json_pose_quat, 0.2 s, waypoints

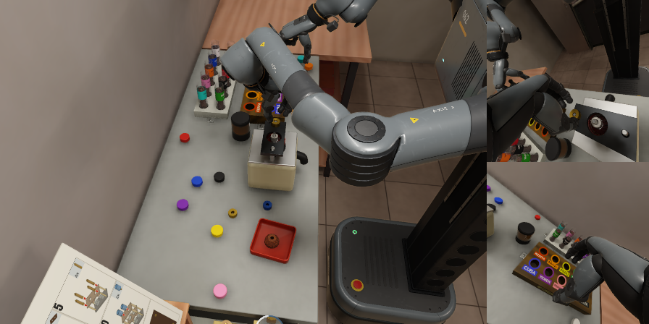R 490 -261 996, 1 0 -100, 100 -1 1, 73, tips 17 2 123, 28 91 125, 6 91 125, -13 40 67. L 509 1 995, 0 2 -100, 68 74 2, 31, tips 18 -23 123, 26 -71 125, 6 -70 124, -13 -40 64. Base. Camera 472 717 1642, 12 -64 -76, -99 -16 -2
{"right": {"position": [0.490, -0.261, 0.996], "rotation": [0.003, 0.709, 0.705, 0.005], "gripper": 0.073, "thumb": [0.017, 0.002, 0.123], "index": [0.028, 0.091, 0.125], "middle": [0.006, 0.091, 0.125], "ring": [-0.013, 0.040, 0.067]}, "left": {"position": [0.509, 0.001, 0.995], "rotation": [0.003, -0.363, -0.932, -0.010], "gripper": 0.031, "thumb": [0.018, -0.023, 0.123], "index": [0.026, -0.071, 0.125], "middle": [0.006, -0.070, 0.124], "ring": [-0.013, -0.040, 0.064]}, "base": [0.000, 0.000, 0.000]}

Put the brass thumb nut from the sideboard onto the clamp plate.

{"right": {"thumb": [0.017, 0.002, 0.124], "middle": [0.006, 0.092, 0.125]}, "left": {"position": [0.508, 0.001, 0.994], "rotation": [0.003, -0.152, -0.988, -0.009], "thumb": [0.017, -0.023, 0.123], "index": [0.025, -0.071, 0.125], "middle": [0.006, -0.071, 0.124], "ring": [-0.013, -0.040, 0.066]}, "base": [0.000, 0.000, -0.001]}
